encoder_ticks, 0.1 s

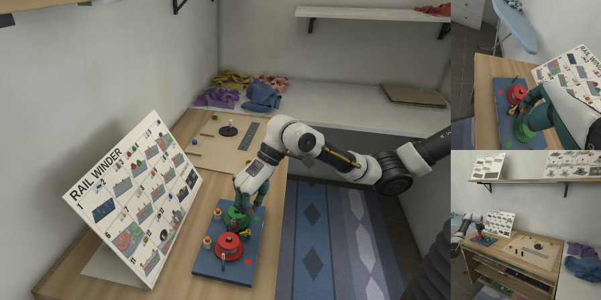R joints 35 15 90 29 -88 -19, 589 -282 111, 0 1 -100, 92 39 0, 5, tips 14 37 124, 23 57 125, 6 57 125, -10 43 56, -22 42 51. Torso joints 345. Base. Camera 771 230 642, -18 -82 -54, -98 21 0
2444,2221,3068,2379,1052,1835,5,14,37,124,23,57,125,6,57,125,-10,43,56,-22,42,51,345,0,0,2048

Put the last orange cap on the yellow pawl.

2457,2208,3052,2383,1046,1808,0,15,48,120,22,52,123,6,52,122,-11,43,56,-21,41,52,345,0,0,2048
